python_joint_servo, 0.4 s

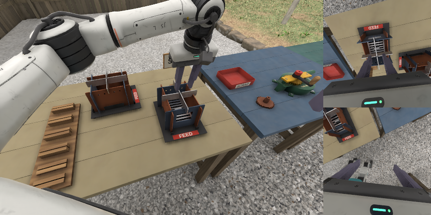R joints -22 134 41 104 -49 90 -142, 394 -286 1169, 0 0 -100, 0 -100 0, 128. L joints 93 9 -82 71 -102 99 89, 563 46 1026, 18 10 -98, -48 88 0, 40. Torso joints 386. Head 15 48. Camera 146 20 1354, 65 17 -74, 26 -97 0
right.servo_j([-0.378, 2.333, 0.715, 1.807, -0.848, 1.578, -2.485])
right.gripper.move(0.128)
left.servo_j([1.629, 0.166, -1.433, 1.238, -1.775, 1.725, 1.548])
left.gripper.move(0.040)
torso.move(0.386)
head.move(0.262, 0.836)

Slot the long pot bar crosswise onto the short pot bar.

right.servo_j([-0.379, 2.332, 0.714, 1.807, -0.849, 1.577, -2.486])
left.servo_j([1.796, 0.295, -1.492, 1.490, -1.573, 1.758, 1.687])
